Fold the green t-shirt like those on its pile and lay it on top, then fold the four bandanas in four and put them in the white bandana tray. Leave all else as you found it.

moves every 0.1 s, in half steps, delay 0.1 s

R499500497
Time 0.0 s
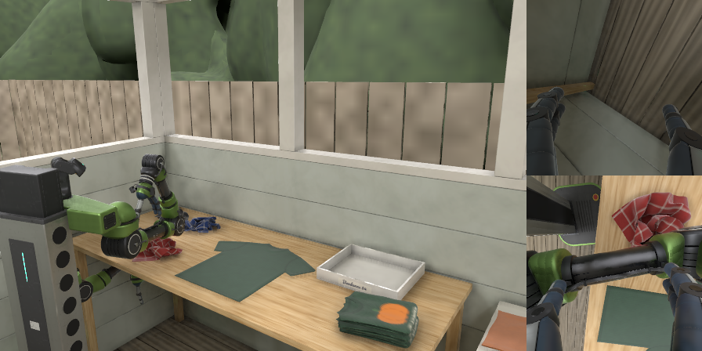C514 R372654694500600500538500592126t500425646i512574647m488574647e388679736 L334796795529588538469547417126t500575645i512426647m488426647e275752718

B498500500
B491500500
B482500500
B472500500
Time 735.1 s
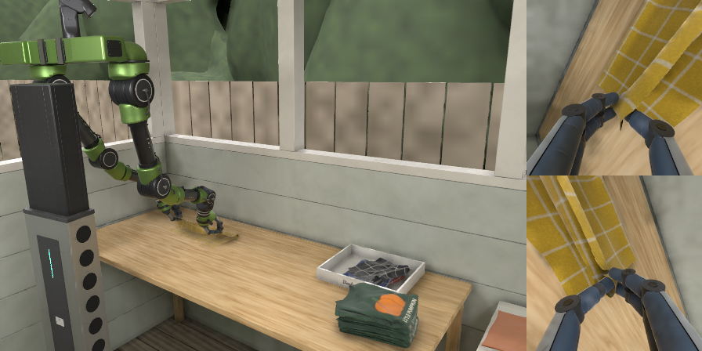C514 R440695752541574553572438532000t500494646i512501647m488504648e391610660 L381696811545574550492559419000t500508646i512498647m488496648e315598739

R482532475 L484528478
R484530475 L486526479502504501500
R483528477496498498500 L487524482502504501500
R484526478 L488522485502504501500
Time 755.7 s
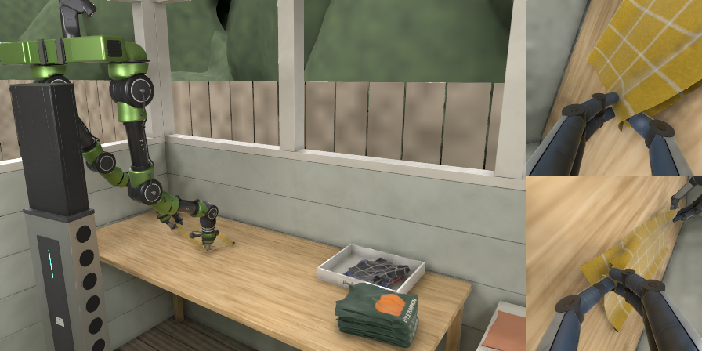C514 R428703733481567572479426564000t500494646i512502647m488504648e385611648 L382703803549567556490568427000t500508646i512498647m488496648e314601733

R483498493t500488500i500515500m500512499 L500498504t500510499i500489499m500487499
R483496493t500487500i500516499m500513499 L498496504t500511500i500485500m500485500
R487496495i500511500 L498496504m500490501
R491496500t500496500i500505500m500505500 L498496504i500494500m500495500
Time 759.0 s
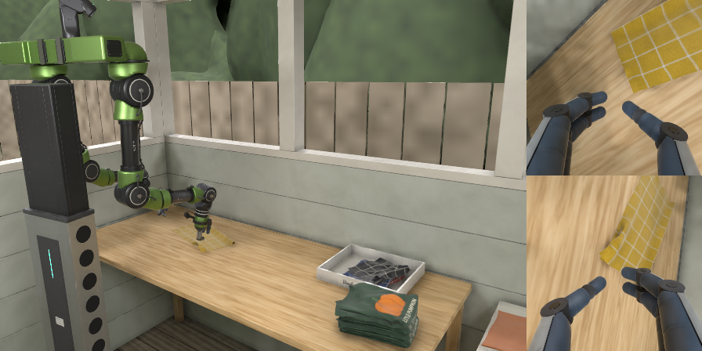C514 R428684716497581559530444578020t500481645i512518646m488518646e375611638 L364685802540581543520538410020t500519645i512482646m488482646e298608722

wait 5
R499502502
hold
hold
hold
R505496507498508504500t500495500i500505500m500505500 L502498496497498501500t500505500i500495500m500495500
R509492516496518507500t500487500i500513500m500513500 L506496492495496502500t500513500i500486500m500487500
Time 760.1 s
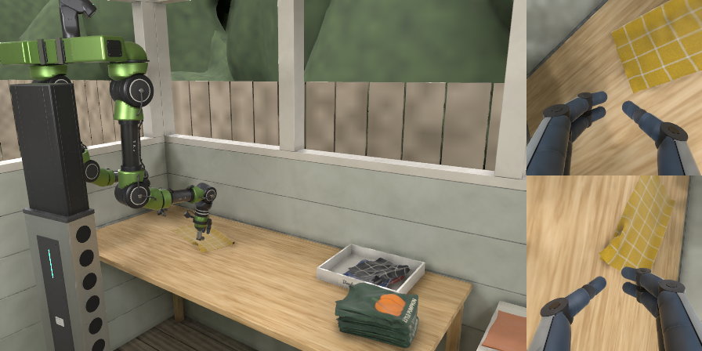C514 R428684716497581559531445578020t500481645i512518646m488518646e376611638 L364685802540581543521537410020t500519645i512482646m488482646e298608722

R515490524495524509500t500485500i500516500m500516500 L510492490492494502500t500515500i500484500m500485500
R515490528494528511500m500512500 L513492489492494502500m500488500
R516488529492528511500 L513490489492494502500i500494500
R517488532492530511500 L512490486492494502500
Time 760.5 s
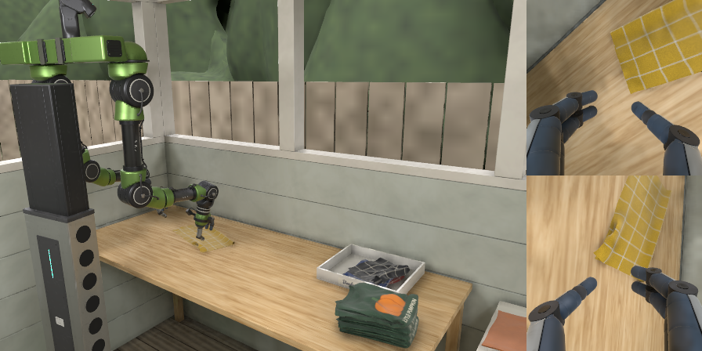C514 R431683720501582557543449574050t500466645i512533647m488533647e379611641 L365684801538583541523534409050t500534645i512467646m488467647e299608722

R516486533492530511500 L513490484492494502500t500501500
R515486535493532512500 L513490484489494503500
R514486537493534514500 L516490483489492503500
R513486539493536514500 L518488483489492503500
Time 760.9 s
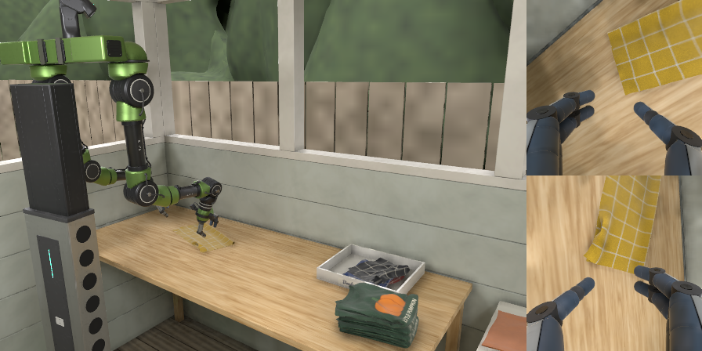C514 R433681724504585553556454569052t500465645i512534646m488534646e383611645 L367682799536585539525531408052t500535645i512466646m488466646e300608722

R514486541490536515500 L519488481489492503500
R513486543490538515500 L519488481488492505500
R514484546490540515500 L520488479486492504500
R513486548489542517500 L521488477486492504500
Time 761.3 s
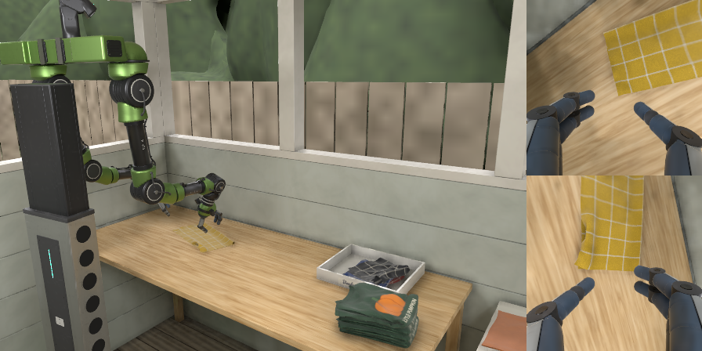C514 R436679730507588548571462559052t500465645i512535646m488534646e387611650 L370680796532588535529526408052t500535645i512466646m488466646e301607722

R512486549491544518500 L524488476486490504500
R510486553491544518500 L524488476486490504500
R508486554491546518500 L527488476486490504500
R508488554488548519500 L527488474486490504500
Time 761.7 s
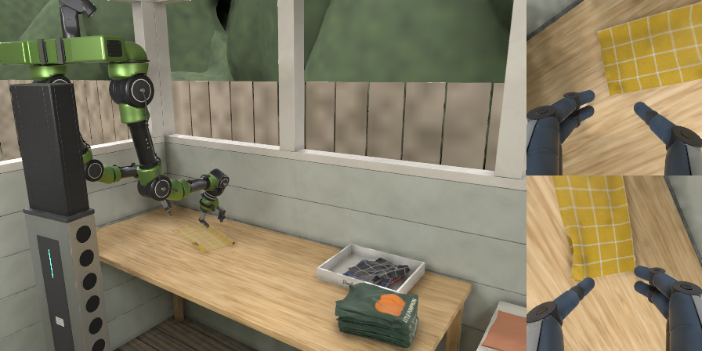C514 R438676738509591541586472542052t500465645i512535646m488534646e393610657 L373678792528591530533520408052t500535645i512466646m488466646e303607723

R507490556488550519500 L529488475486490506500
R509490557488550519500 L530490473486490506500
R506492557490550519500 L530492473486490506500
R504494556491550518500 L530492473486488506500
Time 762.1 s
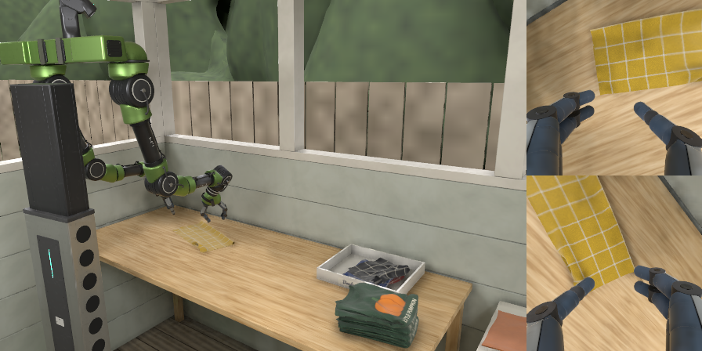C514 R439675746510594532597483520052t500465645i512535646m488534646e398608665 L378677788524594525537515408052t500535645i512466646m488466646e306606724

R502496556490550515500 L531492471486488506500
R500496556491550513500 L533494472486490506500
R497496557491550513500 L533494472486490509500
R492496557492550511500 L533494472488490510500
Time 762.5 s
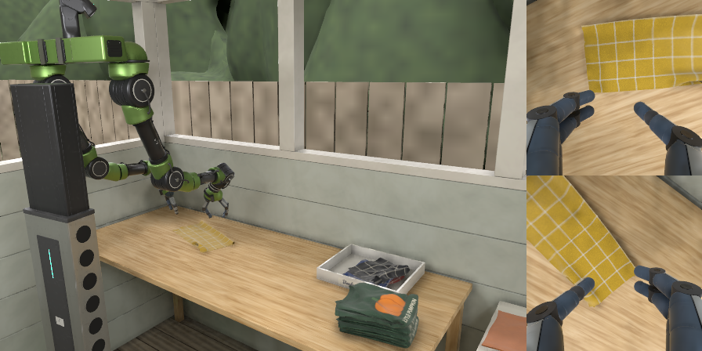C514 R440674754509597523600492494052t500465645i512535646m488534646e402605672 L383675784520596519542509410052t500535645i512466646m488466646e309605725

R490496558492548511500 L533494472488490510500
R487496559491548509500 L533494472491490509500
R486498556491546509500 L532496474491492509500
R483498557493544510500 L530496473491492509500
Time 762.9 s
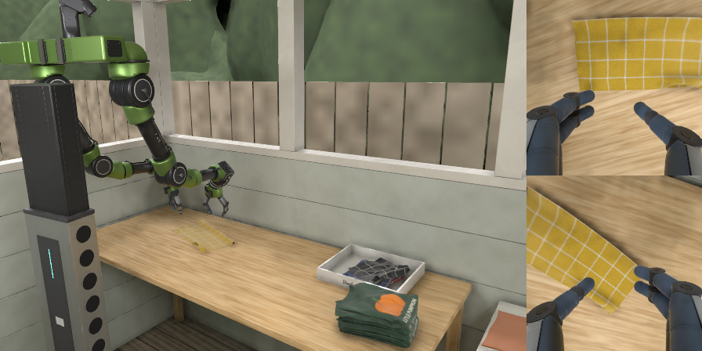C514 R439673764508599515594497465052t500465645i512535646m488534646e405601680 L389674779513598513547505412052t500535645i512466646m488466646e314603727

R483498554494542508500 L532496474489492508500
R482498551494540508500 L530496473489492508500
R483498550494538508500 L529498475492492507500
R482500547494536508500 L528498477492494507500
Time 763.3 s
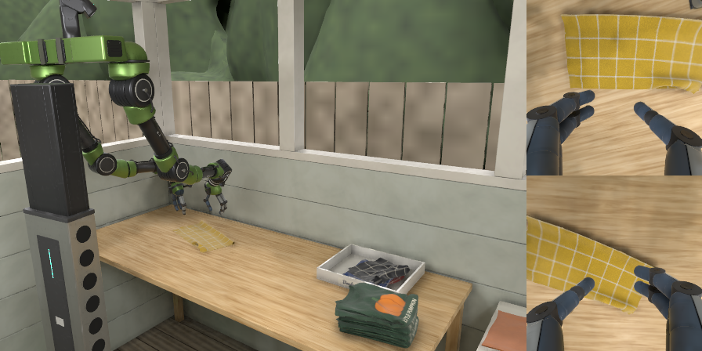C514 R437673772507599510585499447052t500465645i512535646m488534646e406599685 L393674775509599509551503414052t500535645i512466646m488466646e317601728

R480498546494534506500 L526498477492494507500
R479500543494534506500 L525498479492494507500
R479498543494532506500 L525498479493494505500
R480500542494532506500 L525500479493494505500
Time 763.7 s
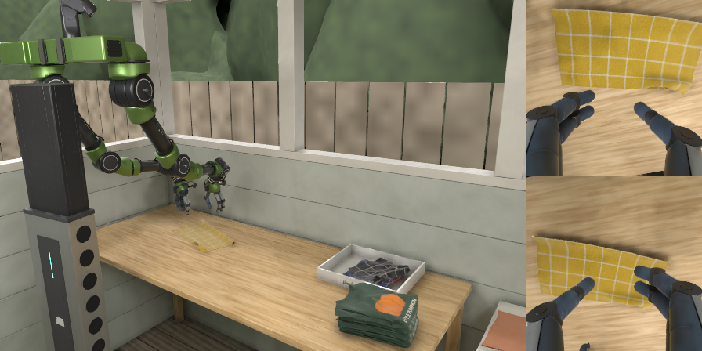C514 R434673779504600505573500432052t500465645i512535646m488534646e406596690 L398673772504600505553502415052t500535645i512466646m488466646e322599729

R481498540494530506500 L524500481493494505500
R481500535494528506500 L521500482494494506500
R486500527 L515500485
R492500516499512502500
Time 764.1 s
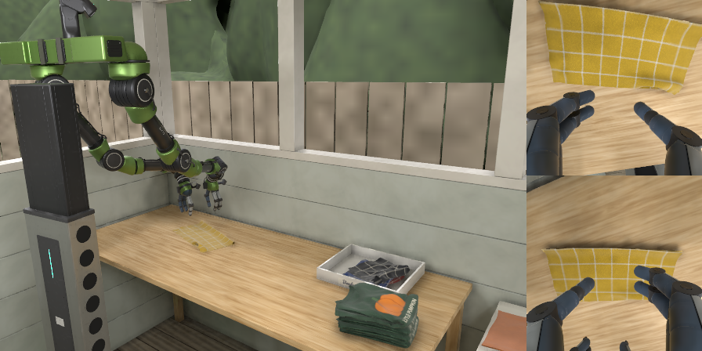C514 R431673785501600501561500421052t500465645i512535646m488534646e406592696 L402673769501600501556500417052t500535645i512466646m488466646e326597731

hold
hold
L498500499
hold
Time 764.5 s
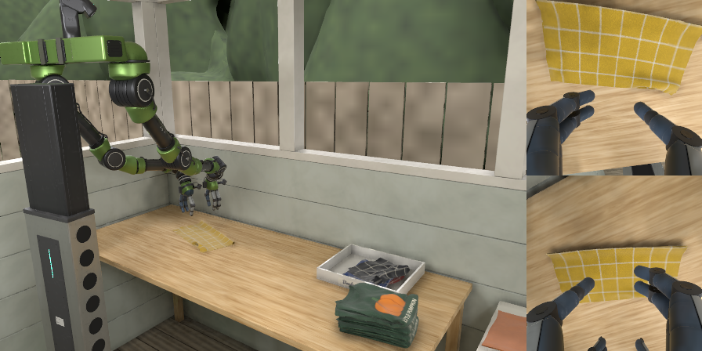C514 R431673787500600500557500418052t500465645i512535646m488534646e407591698 L403673768500600500557500418052t500535645i512466646m488466646e327596731

hold
R498508499e500508500 L498508499e500508500
R496520498e500522500 L498520499e500520500
R496538498e500538500 L498538499e500536500
R498554499e501548503 L498556499e501548503
R498568499e503552504 L498568499e503554504
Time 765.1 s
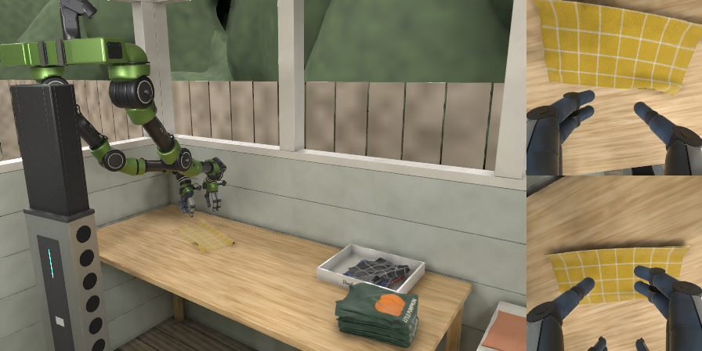C514 R430675787500600500557500418052t500465645i512535646m488534646e406593698 L403676768500600500557500418052t500535645i512466646m488466646e327598731

R498570499e502554505 L498570499e503556504
R498566499e503554504 L498566499e501556503
R498558499e500556500 L498558499e500556500
R498554499e500556500 L498554499e500556500
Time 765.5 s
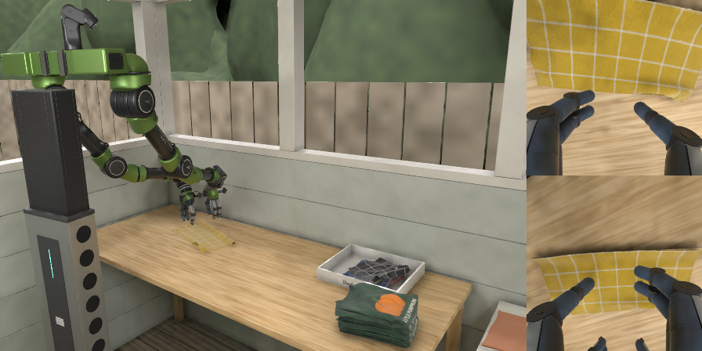C514 R431686787500600500557500418052t500465645i512535646m488534646e407601699 L403686768500600500557500418052t500535645i512466646m488466646e327606731

R498552499e500556500 L498554499e500556500
R498554499e500556500 L497554501e500556500
R498554499e500556500 L497554501e500556500
R498556499e500556500 L497556501e500556500
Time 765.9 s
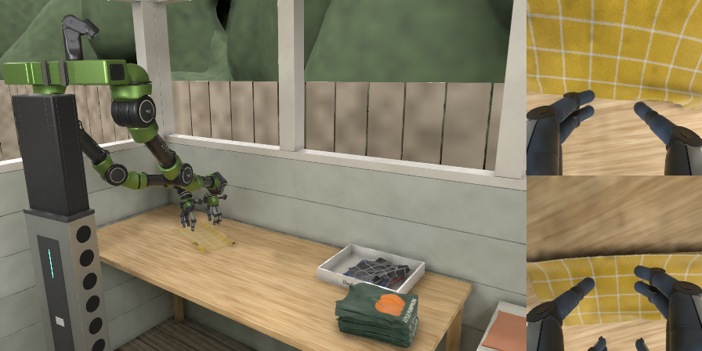C514 R431694787500600500557500418052t500465645i512535646m488534646e407610698 L403694768500600500557500418052t500535645i512466646m488466646e327615731

R498556499e500556500 L498556499e500556500
R498550499e499558497 L498552499e498558499
R497538501e498558495 L498538499e496556498
hold
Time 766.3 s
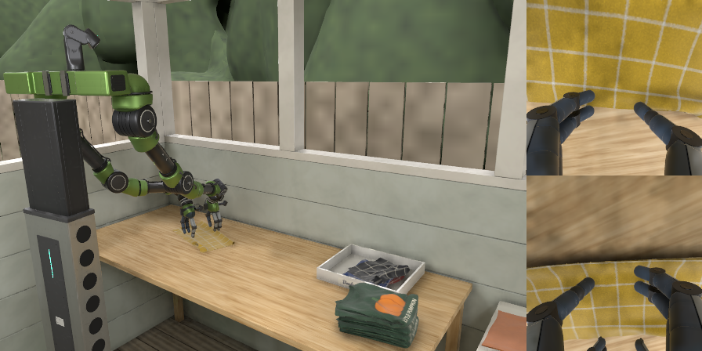C514 R431703787500600500557500418052t500465645i512535646m488534646e407618698 L403703768500600500557500418052t500535645i512466646m488466646e327624731

L498510499
hold
hold
hold
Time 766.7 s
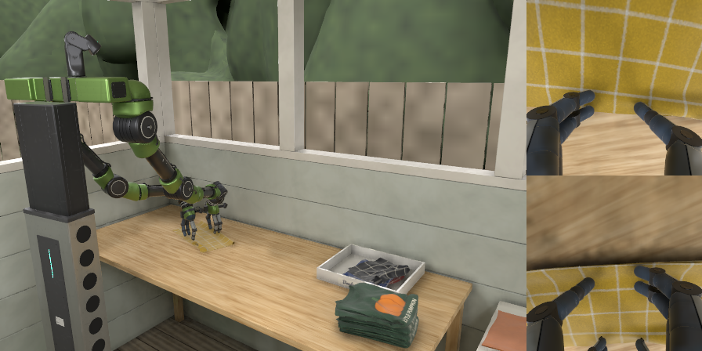C514 R431705787500600500557500418052t500465645i512535646m488534646e406623698 L403705768500600500557500418052t500535645i512466646m488466646e327628731

hold
R498504499 L498502499
R498506499 L498506499
R498510499 L498508499
R498512499 L498512499
R498512499 L498512499
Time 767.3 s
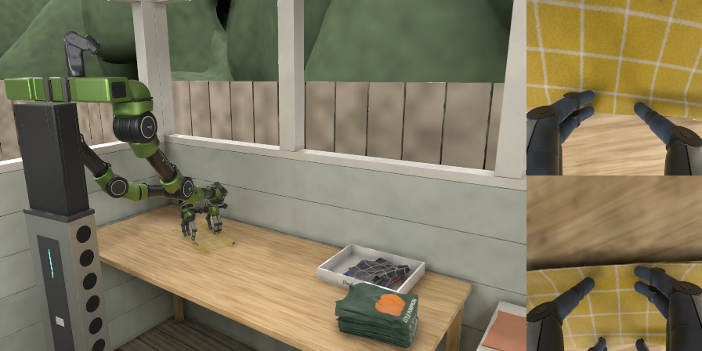C514 R431706787500600500557500418052t500465645i512535646m488534646e407623698 L403706768500600500557500418052t500535645i512466646m488466646e327628731

R498512499 L498512499
R498512499 L498512499
R498512499 L498512499
R498512499 L496514498
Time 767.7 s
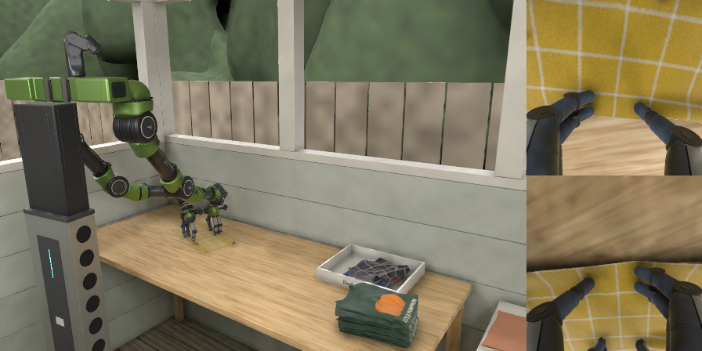C514 R431708787500600500557500418052t500465645i512535646m488534646e407622699 L403708768500600500557500418052t500535645i512466646m488466646e327628731

hold
L498512499498500499500m500500501
Li500499501
Rm500500501
Ri500499501
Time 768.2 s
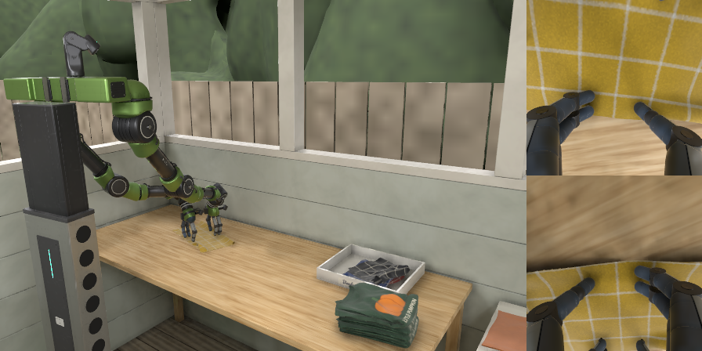C514 R431708787500600500557500418052t500465645i512535646m488535646e407622700 L403708768500600501557501418052t500535645i512466646m488465646e328628731

Rt500499501
Rt500504500i500495500m500495500 Lt500495500i500505500m500504501
Rt500505500
Rt500505500i500495500m500495500 L496510498m500505500
Rt500505500i500495500m500495500 L496510498t500495500i500505500
R497510496t500505500i500495500 Lt500495500i500505500m500505500
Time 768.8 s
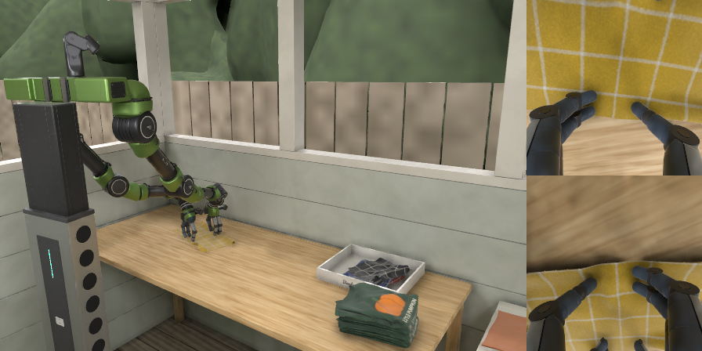C514 R431708788500600500557500418045t500469645i512531646m488531646e407622700 L403708768500600501557501418046t500531645i512469646m488468646e328628731

Rt500505500i500495500m500496500
Rt500505500i500495500m500496500 Lt500495500i500505500m500504501
Rt500505500i500495500m500496500 Lt500495500m500504501
Rt500505500i500495500m500496500 Lt500495500i500505500
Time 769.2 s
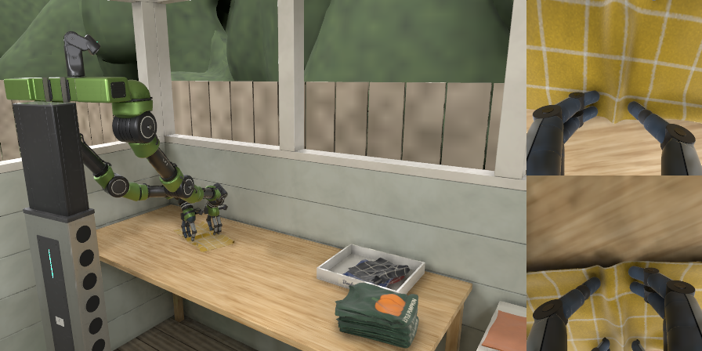C514 R431708788500600501557500418036t500474645i512526646m488527646e407622700 L403708768500600501557501418037t500526645i512473646m488471646e328628731

Rt500505500i500496500m500496500 Lt500495500i500505500m500504500
Rt500505500i500496500m500496500 Lt500495500m500504500
Rt500504500i500496500m500496500 Lt500495500i500505500m500504500
Rt500504500i500496500m500496500 Lt500495500m500504500
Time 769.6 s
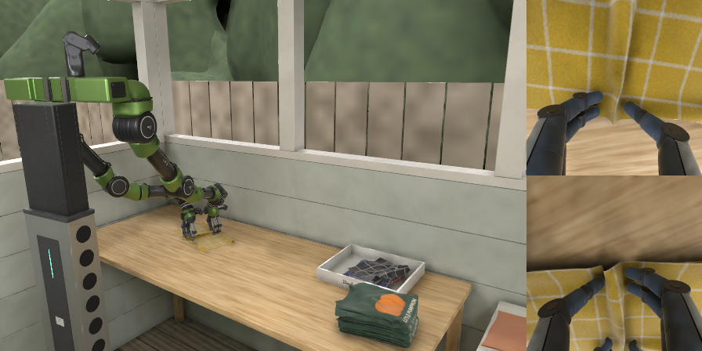C514 R431708788500600501557501418026t500479645i512522646m488523646e407622699 L403708768500600501557501418027t500520645i512478646m488475646e328628731

Rt500504500i500496500 Lt500495500i500504500m500504501
R497512496t500504501i500496501m500497501 Lt500495500i500504500
Rt500504501i500496501m500497501 Lt500495500i500504500m500504501
Rt500504500i500496500m500496500 L496512498t500495500i500504500
